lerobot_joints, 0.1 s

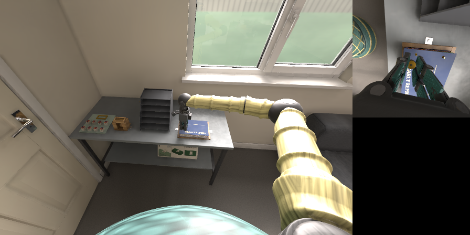R joints 80 43 83 94 82 77 -10, 782 -198 88, 0 0 -100, 89 -46 0, 17. Torso joints 694. Base. Head -11 43. Camera 132 -17 808, 72 -14 -68, -19 -98 0
{"j1.pos": 80.4, "j2.pos": 42.7, "j3.pos": 83.3, "j4.pos": 94.1, "j5.pos": 81.9, "j6.pos": 77.4, "j7.pos": -9.7, "grip.pos": 15, "t1.pos": 694.5, "forward.pos": 0.0, "left.pos": 0.0, "turn_left.pos": 0.0, "pan.pos": -11.1, "tilt.pos": 43.0}

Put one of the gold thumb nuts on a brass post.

{"j1.pos": 80.3, "j2.pos": 41.9, "j3.pos": 83.2, "j4.pos": 93.1, "j5.pos": 81.9, "j6.pos": 77.3, "j7.pos": -9.9, "grip.pos": 1, "t1.pos": 694.5, "forward.pos": 0.1, "left.pos": 0.0, "turn_left.pos": 0.0, "pan.pos": -11.1, "tilt.pos": 42.9}
